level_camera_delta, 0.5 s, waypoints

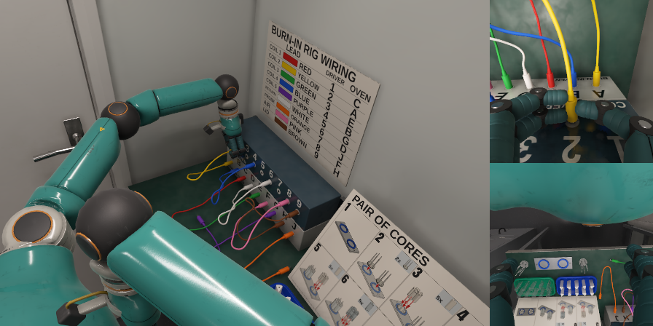R -109 513 230, 1 100 0, -52 0 85, 126, tips 0 -75 146, 12 74 147, -12 74 147. L 5 714 900, 12 99 2, -42 3 91, 6, tips 0 12 129, 12 -11 129, -12 -10 131. Base. Camera 840, 4 64 76, 100 -6 0

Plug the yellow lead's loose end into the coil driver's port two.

R501500501500500500500 L512500508501500500494t500487492i500511493m500511493 B500500500
